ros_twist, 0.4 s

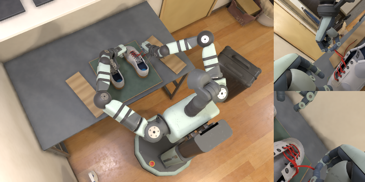R 577 -71 889, 21 0 -98, 97 6 21, 0, tips 15 34 91, 16 44 92, 5 37 53, -8 36 47. L 597 63 927, 5 -29 -95, -27 92 -30, 9, tips 13 -24 104, 13 -55 105, 5 -37 63, -8 -34 56. Base. Camera -35 455 2260, 26 -23 -94, -52 -85 6

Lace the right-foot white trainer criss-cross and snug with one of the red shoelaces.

right_twist: {linear: {x: 0.021, y: -0.004, z: -0.035}, angular: {x: 0.34, y: -0.01, z: 0.51}}
right_gripper: {position: 0.000}
right_thumb: {thumb_x: 0.000, thumb_y: 0.000, thumb_z: 0.000}
right_index: {index_x: 0.000, index_y: 0.000, index_z: 0.000}
right_middle: {middle_x: 0.000, middle_y: 0.000, middle_z: 0.000}
right_ring: {ring_x: 0.000, ring_y: 0.000, ring_z: 0.000}
left_twist: {linear: {x: 0.000, y: -0.001, z: 0.000}, angular: {x: 0.00, y: 0.00, z: 0.00}}
left_gripper: {position: 0.009}
left_thumb: {thumb_x: 0.000, thumb_y: 0.000, thumb_z: 0.000}
left_index: {index_x: 0.000, index_y: 0.000, index_z: 0.000}
left_middle: {middle_x: 0.000, middle_y: 0.000, middle_z: 0.000}
left_ring: {ring_x: 0.000, ring_y: 0.000, ring_z: 0.000}
cmd_vel: {linear: {x: 0.000, y: 0.000}, angular: {z: 0.000}}
